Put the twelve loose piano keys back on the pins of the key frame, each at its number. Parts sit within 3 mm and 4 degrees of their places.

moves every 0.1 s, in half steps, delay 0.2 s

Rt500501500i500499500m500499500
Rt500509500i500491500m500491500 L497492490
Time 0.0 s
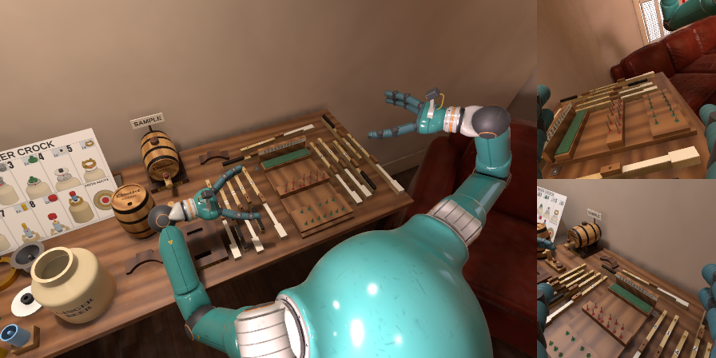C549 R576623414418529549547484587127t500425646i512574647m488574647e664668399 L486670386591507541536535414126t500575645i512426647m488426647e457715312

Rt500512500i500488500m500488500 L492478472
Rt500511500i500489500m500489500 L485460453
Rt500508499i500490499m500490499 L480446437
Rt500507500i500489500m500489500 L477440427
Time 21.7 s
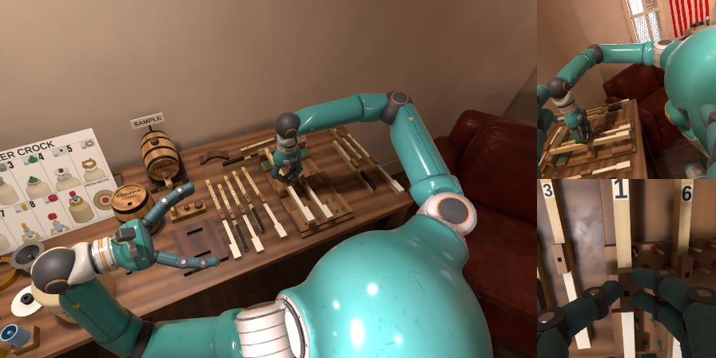C549 R516691420502600508591495540008t500487645i512512646m488512646e588626425 L468622329591507542537535414126t500575645i512426647m488426647e428689293

R500522498
R500518498
R500514500
R500514502496500500500
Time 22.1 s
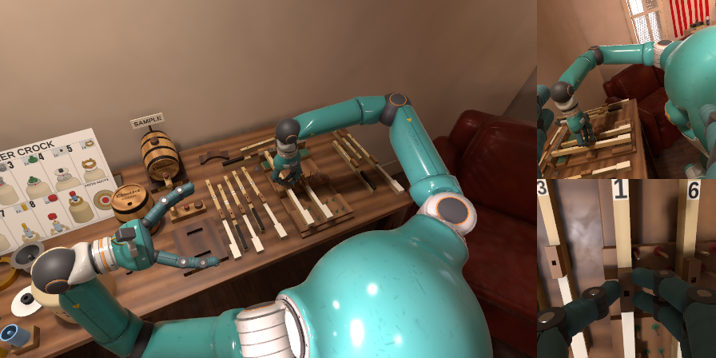C549 R516696419502600509591494540008t500487645i512512646m488512646e588628426 L468622329591507542537535414126t500575645i512426647m488426647e428689293

R500514502494500498500
R500510502
hold
hold
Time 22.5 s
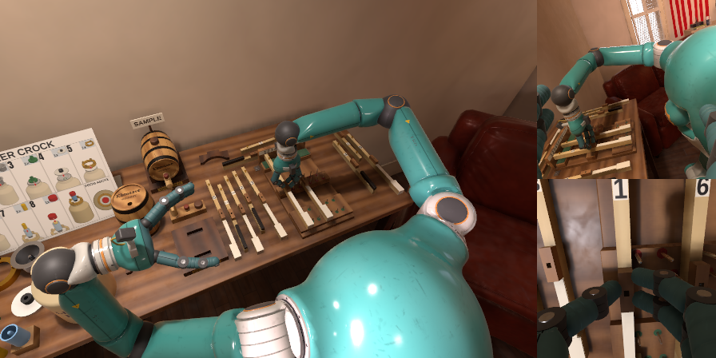C549 R516699420503600507591495540008t500487645i512512646m488512646e587630426 L468622329591507542537535414126t500575645i512426647m488426647e428689293

hold
Rt500506497i500495498m500495498
Rt500501500i500499500m500499500
Rt500498500i500502500m500502500
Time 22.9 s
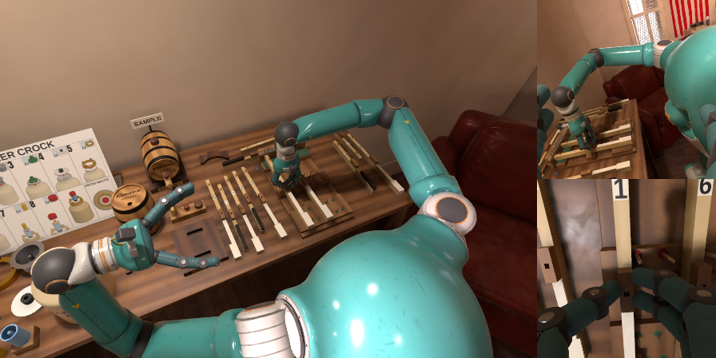C549 R516699420503600506591495540008t500487645i512512646m488512646e587630426 L468622329591507542537535414126t500575645i512426647m488426647e428689293

Rt500497500i500503500m500503500
Rm500503500
Ri500502500
Rt500499500i500502500
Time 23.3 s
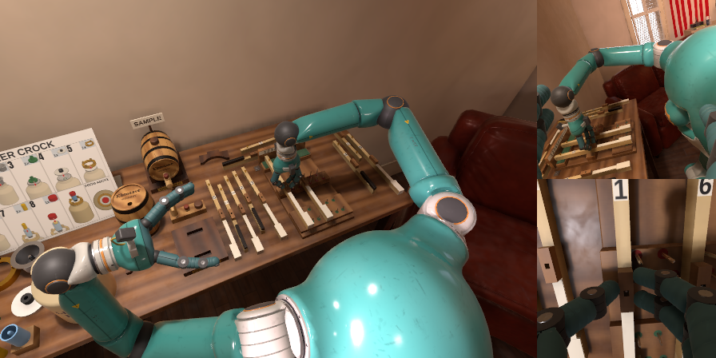C549 R516699420503600506591495540013t500485645i512514647m488514646e587630426 L468622329591507542537535414126t500575645i512426647m488426647e428689293

Rt500499500m500501500
R496488500
R490468499
R468462496498500498500e467476488
R435472492
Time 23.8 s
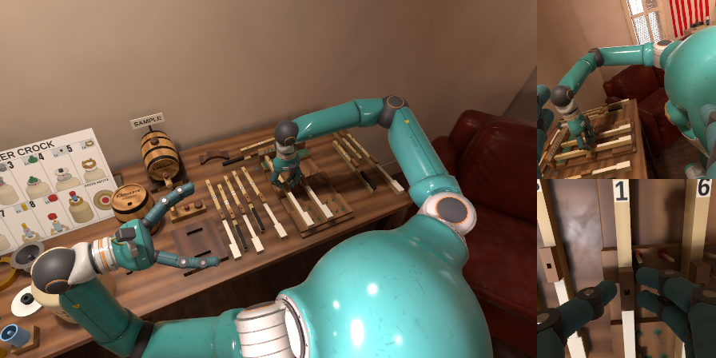C549 R515697420503600507591495540017t500483645i512517647m488516646e587630426 L468622329591507542537535414126t500575645i512426647m488426647e428689293

R407486490496502498500
R395502487
R397516487496500500500
R405528488498500500500
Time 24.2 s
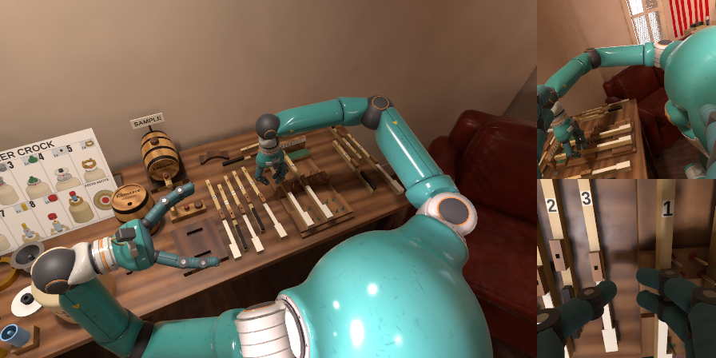C549 R500692418505600504592494540017t500483645i512517647m488516646e575627422 L468622329591507542537535414126t500575645i512426647m488426647e428689293

R429536492
R464542496500500500500
R490534501
R500518500
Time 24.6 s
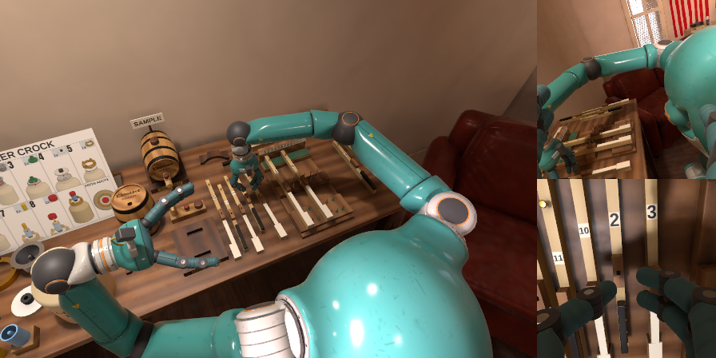C549 R483699416505600502592494540017t500483645i512517647m488516646e555634413 L467622329591507542537535414126t500575645i512426647m488426647e428689293

hold
hold
hold
R498514498
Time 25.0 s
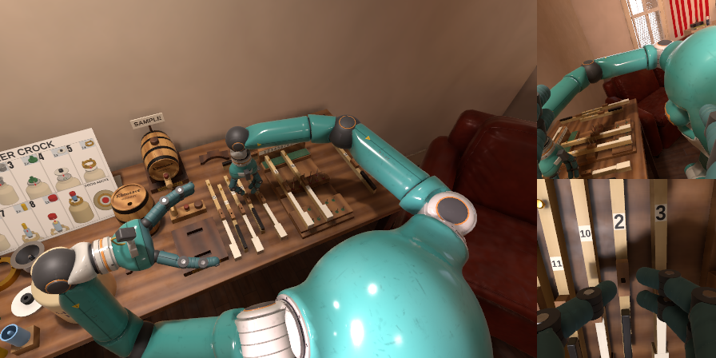C549 R482702415505600502592494540017t500483645i512517647m488516646e554636413 L468622329591507542537535414126t500575645i512426647m488426647e428689293

R498528496
R498534496
R498530500
R500520500
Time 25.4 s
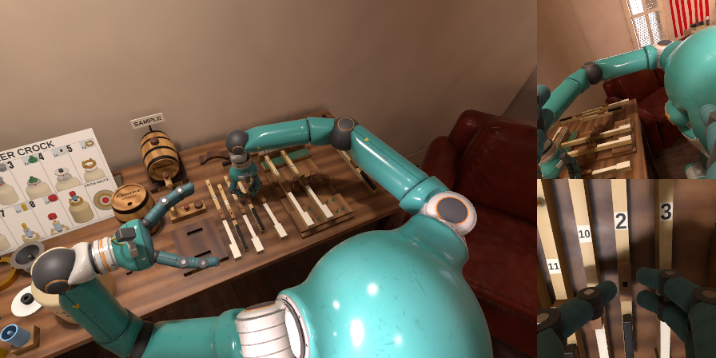C549 R482706415505600502592494540017t500483645i512517647m488516646e553638413 L468622329591507542537535414126t500575645i512426647m488426647e428689293

hold
R500500500
hold
Rt500503500i500496500m500496500
Rt500504500i500495500m500495500
Rt500504500i500495500
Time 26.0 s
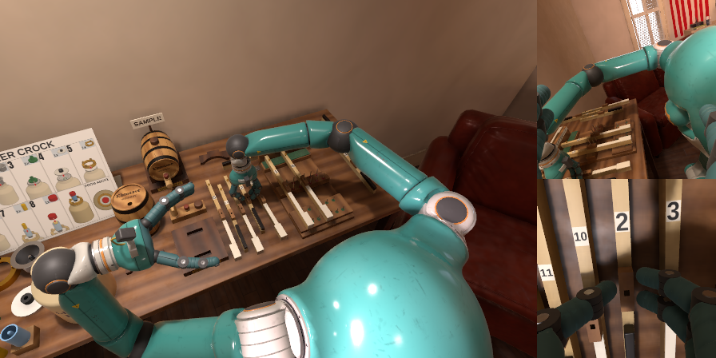C549 R482709415505600502592494540017t500483645i512517647m488516646e553640413 L468622329591507542537535414126t500575645i512426647m488426647e428689293

Rt500504500i500495500m500495500
Rt500502499i500498499m500498499
Rt500506498i500495498m500495498
Rt500511495i500492496m500492496
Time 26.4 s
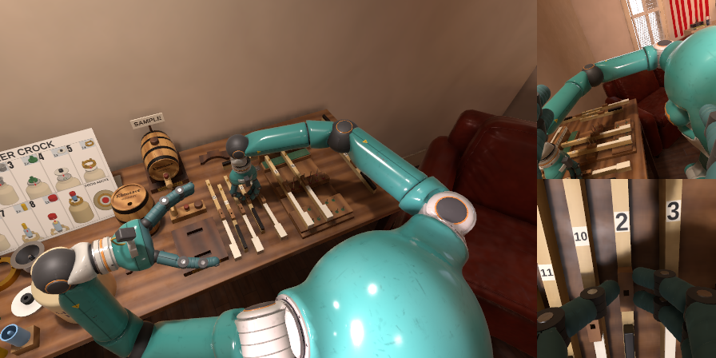C549 R482709415505600502592494540011t500485646i512513647m488513647e553640413 L468622329591507542537535414126t500575645i512426647m488426647e428689293

Rt500513494i500491496m500491496
R500496500i500490496m500490496
R500478500
R500452500
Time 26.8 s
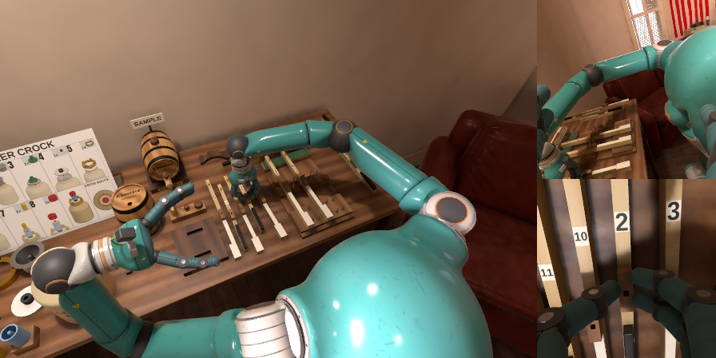C549 R482709415505600502592494540008t500487645i512512646m488512646e553640413 L468622329591507542537535414126t500575645i512426647m488426647e428689293

R500426500
R502410500
R508404503
R520410507
